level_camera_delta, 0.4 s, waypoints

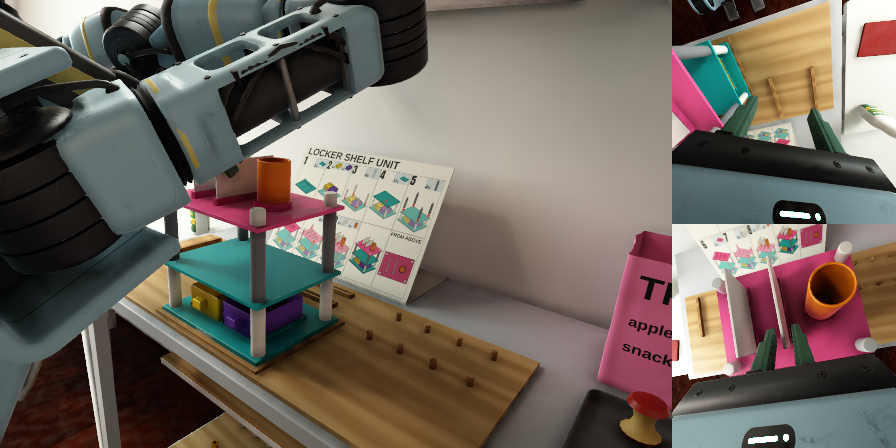R -170 128 701, 36 82 44, 77 0 -64, 22. L -332 119 934, 0 100 -1, -38 1 92, 70. Base. Camera 417, 1 29 96, 100 -5 0

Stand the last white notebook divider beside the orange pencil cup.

R517454507496500503500 L500500500500500500500 B500500500
